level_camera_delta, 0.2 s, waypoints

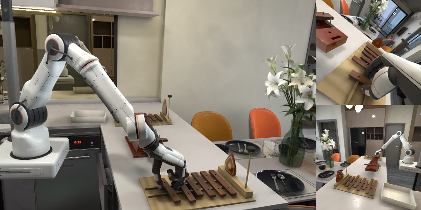R 67 550 931, 3 100 1, 95 -3 32, 35, tips 21 38 177, 34 94 178, 9 95 178, -14 57 94, -30 55 84. Base. Camera 589, 1 24 97, 100 -5 0

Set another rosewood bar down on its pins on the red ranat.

R500506499501499499499t500500500r500500500l500500500 B499500500
